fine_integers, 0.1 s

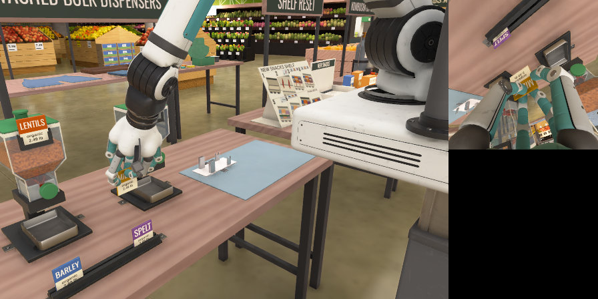R 473 383 178, 47 5 -88, 88 7 48, 6, tips 0 -2 141, 32 -10 147, 10 12 150, -10 12 150, -32 -10 147. Base. Camera -146 694 480, 66 -66 -36, -71 -71 -1
47258,38338,17836,18675,20364,5218,599,0,-216,14097,3179,-1042,14666,1014,1179,14957,-961,1188,14965,-3225,-1025,14666,0,0,0

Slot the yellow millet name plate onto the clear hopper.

48738,34759,21406,18784,20348,5014,0,0,12,13949,3155,-998,14600,766,733,14743,-681,745,14743,-3258,-1059,14659,18,3,-2
